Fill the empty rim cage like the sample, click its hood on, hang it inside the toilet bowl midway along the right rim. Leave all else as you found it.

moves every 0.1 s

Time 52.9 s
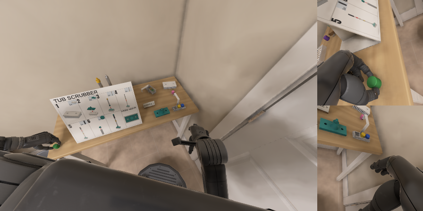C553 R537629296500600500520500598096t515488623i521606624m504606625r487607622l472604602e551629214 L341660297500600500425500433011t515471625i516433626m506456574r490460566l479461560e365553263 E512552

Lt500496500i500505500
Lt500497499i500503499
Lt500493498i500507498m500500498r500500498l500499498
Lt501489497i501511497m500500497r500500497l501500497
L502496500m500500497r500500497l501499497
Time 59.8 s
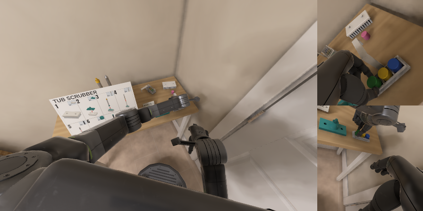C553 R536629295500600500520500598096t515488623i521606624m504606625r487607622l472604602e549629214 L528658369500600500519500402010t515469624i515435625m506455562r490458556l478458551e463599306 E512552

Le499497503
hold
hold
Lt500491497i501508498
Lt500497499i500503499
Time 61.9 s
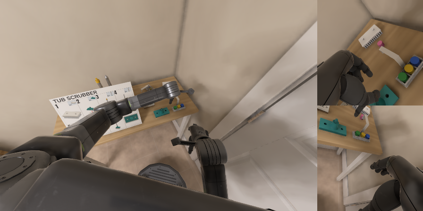C553 R536629295500600500520500598096t515488623i521606624m504606625r487607622l472604602e550629213 L514631365500600501497501400018t515476624i515430625m506456573r490460566l479462559e441595313 E512552

L462454488499514500500m500501501e452485505
L462453489499514500500e454482503
L463455489499514500500m500501501e456480501
L463455489499513500500m500500501
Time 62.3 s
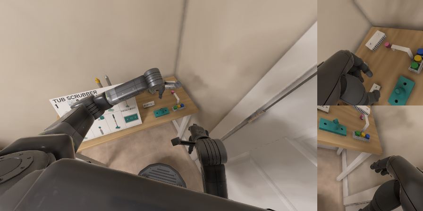C553 R536629295500600500520500598096t515488623i521606624m504606625r487607622l472604602e550629214 L499613360500600501478501402017t515476624i515430625m506457574r490460566l478461560e423588314 E512552

L463454489499513500500
L463454489500514501500
L463454489500514501500
L464455489499513500500
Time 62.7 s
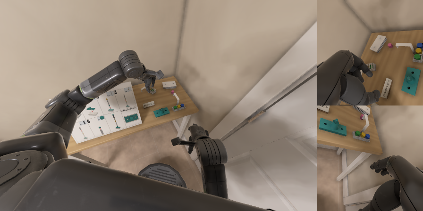C553 R537629295500600500520500598096t515488623i521606624m504606625r487607622l472604602e550629214 L484595355500600501460501408017t515476624i515430625m506457574r490460566l479461560e407579312 E512552

L466457489499513500500
L471463491499511500500
L477470493500509500500
L487482496
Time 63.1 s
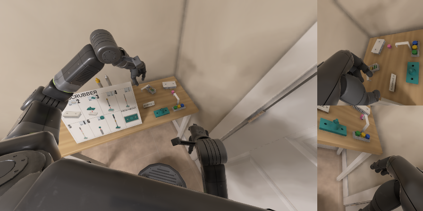C553 R537629295500600500520500598096t515488623i521606624m504606625r487607622l472604602e550629214 L473581352500600501448501415017t515476624i515430625m506457574r490460566l479461560e396571308 E512552

hold
hold
hold
hold
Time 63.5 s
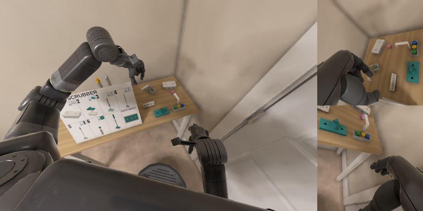C553 R537629295500600500520500598096t515488623i521606624m504606625r487607622l472604602e550629214 L472580352500600501447501415017t515476624i515430625m506457574r490460566l479461560e395571307 E512552

hold
L502499500
hold
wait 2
B500501500
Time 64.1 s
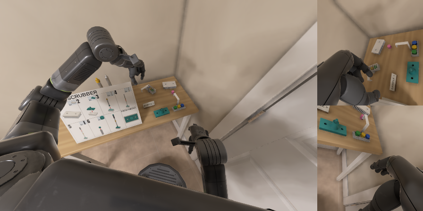C553 R537629295500600500520500598096t515488623i521606624m504606625r487607622l472604602e550629214 L472580352500600500448500415017t515476624i515430625m506457574r490460566l479461560e395571308 E512552

B500506502
B499514504
B498524507
B497533510
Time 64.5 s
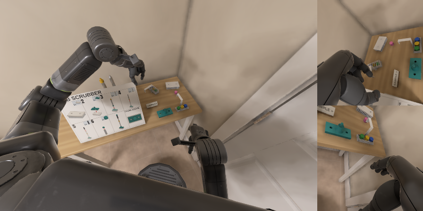C553 R536629296500600500520500598096t515488623i521606624m504606625r487607622l472604602e550629213 L472580352500600501448500415017t515476624i515430625m506457574r490460566l479461560e395571308 E512552

B497541513
B496548515
B495553516
B495556517
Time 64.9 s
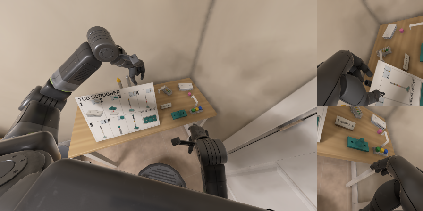C553 R536629295500600500520500598096t515488623i521606624m504606625r487607622l472604602e553629213 L472580352500600500448500415017t515476624i515430625m506457574r490460566l479461560e398571308 E512552

B495557518
B495557518
B495555517
B496553516
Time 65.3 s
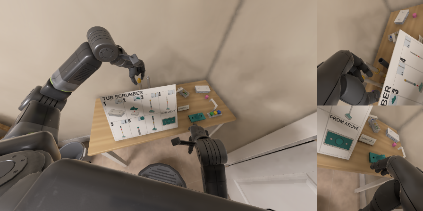C553 R537629295500600500520500598096t515488623i521606624m504606625r487607622l472604602e553629213 L472580352500600500448500415017t515476624i515430625m506457574r490460566l479461560e399571308 E512552

B496546514
B497541513
B497533511
L503499500 B498524508
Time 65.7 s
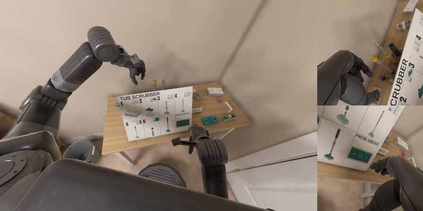C553 R537629295500600500520500598096t515488623i521606624m504606625r487607622l472604602e553629213 L473580352500600500448501415017t515476624i515430625m506457574r490460566l479461560e398570308 E512552

B499513504
hold
hold
hold
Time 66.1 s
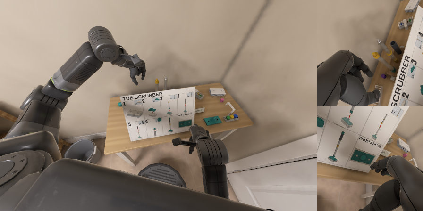C553 R537629295500600500521500598096t515488623i521606624m504606625r487607622l472604602e550629213 L473580352500600501447500415017t515476624i515430625m506457574r490460566l479461560e396571308 E512552

hold
hold
hold
hold
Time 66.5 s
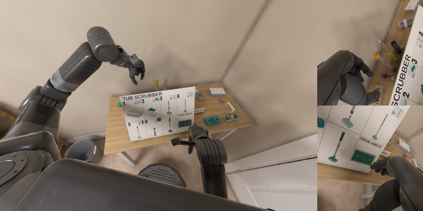C553 R537629295500600500520500598096t515488623i521606624m504606625r487607622l472604602e550629214 L472580352500600500448501415017t515476624i515430625m506457574r490460566l479461560e396571308 E512552

hold
hold
L501499500
Lt500506501i500493502m499500507
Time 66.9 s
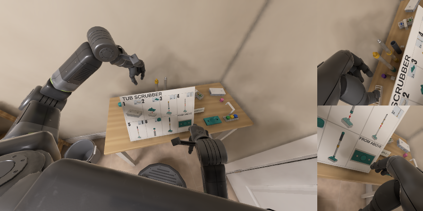C553 R537629295500600500520500598096t515488623i521606624m504606625r487607622l472604602e550629214 L472580352500600501448500415018t515476624i515430626m506457575r490460566l479461560e395571308 E512552

Lt500517502i500481502m499493526
Lt500528500i503472500m498469544
Lt500529497i507474497m501444540
Lm502450521
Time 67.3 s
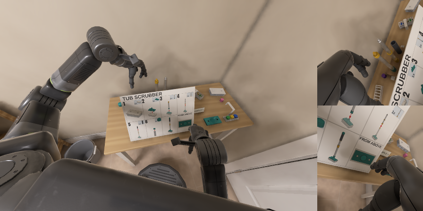C553 R537629295500600500520500598096t515488623i521606624m504606625r487607622l472604602e550629214 L472580352500600500448500415085t515507624i520398625m505415624r490460566l479461560e395571307 E512552

Li504493498m501468504
Li502498499m500487500
hold
Lm500498500
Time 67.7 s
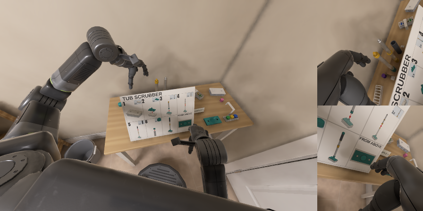C553 R537629295500600500520500598096t515488623i521606624m504606625r487607622l472604602e550629214 L472580352500600500448500415096t515512623i523395624m506394625r490460566l479461560e395571307 E512552

L499501502500499499500t500491502i501507501m500504500
L489506511500495497500t500486502i500512502m500510500
L478512522499490494500t501484501i500515501m500512500
L469516530499487491500t500489500i500512500m500512500
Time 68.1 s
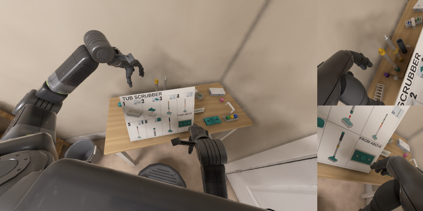C553 R536629295500600500520500598096t515488623i521606624m504606625r487607622l472604602e550629214 L468583356504600500453502412078t515498625i523407626m506403625r490460566l479461560e392572304 E512552

L464519534499485489500t500490500i500510500m500512500
L462523536500484489500i500504500m500512500
L464527534500483489500t500495500i500504500m500505500
L467532531500483489500t500501500i500499500
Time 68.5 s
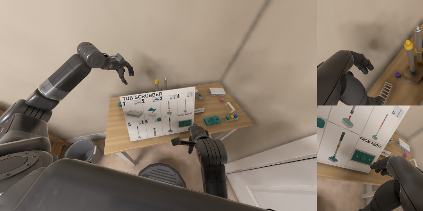C553 R537629295500600500520500598096t515488623i521606624m504606625r487607622l472604602e550629214 L452593371521598502477507403057t515488625i524417626m506417625r490460566l479461560e385575295 E512552

L470537528500483489500t500497500i500502500m500501500r500500499l500500499
L474543524499484489500t500499500i500503500m500503500r500500501l501500500
L479547519499484489500t500498500i500501500m500502500r500499500
L485551514500484489500t500493499i500504499m500504499r500500498l500500499
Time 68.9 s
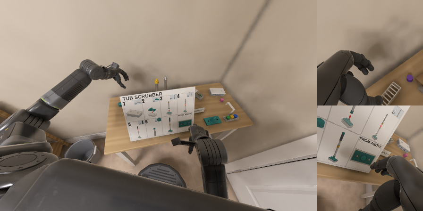C553 R537629295500600500520500598096t515488623i521606624m504606625r487607622l472604602e550629214 L442611381536593507501507400054t515487625i524418626m506419625r490459566l479461559e382580289 E512552

L490554509500483489500t500499500i500501500m500501500r500500499l500501500
L494555504499483489500t500501500r500500501l500500501
L497556501499484489500t500503500l500500501
L499555500500484490500e512529486
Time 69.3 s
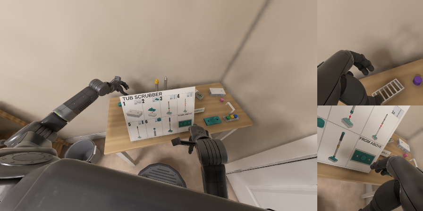C553 R537629295500600500520500598096t515488623i521606624m504606625r487607622l472604602e550629214 L440631383546588514521505402052t515486624i524419626m506420625r490460566l479461560e385591283 E512552

L500551499500485491500
L501545499499487491500
L501536499499489493500
L501520500
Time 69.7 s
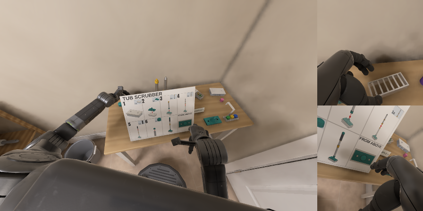C553 R537628295500600500520500598096t515488623i521606624m504606625r487607622l472604602e550629214 L440649383553581523539500408052t515487624i524419626m506420625r490460566l479461560e391601278 E512552

hold
L500499500
L500499500500500500500
hold
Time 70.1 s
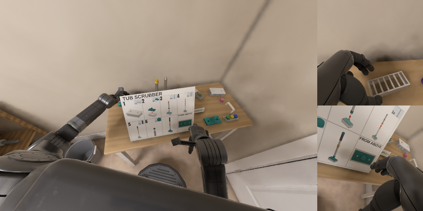C553 R537628295500600500520500598096t515488623i521606624m504606625r487607622l472604602e550629214 L440651383554581524541500409052t515487624i524419626m506420625r490460566l479461560e392603277 E512552

hold
L505505503
L512514507
L514520508
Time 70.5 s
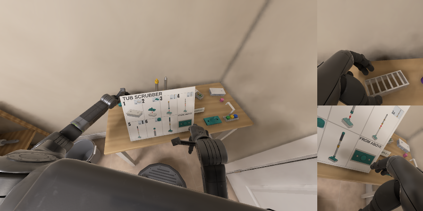C553 R537628295500600500520500598096t515488623i521606624m504606625r487607622l472604602e550629214 L443654384554581524541500409052t515487624i524419626m506420625r490460566l479461560e394604279 E512552

L510519506
L505515502
L502511501
L501506500
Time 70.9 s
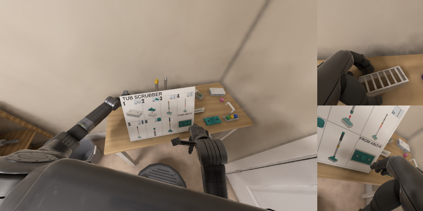C553 R537629295500600500520500598096t515488623i521606624m504606625r487607622l472604602e550629214 L444660385554581524541500409052t515487624i524419626m506420625r490460566l479461560e399607280 E512552

L500502500
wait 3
Lt500499500m500501500
Lt500495500i500505500m500505500
hold
Lt500495500i500505500m500505500
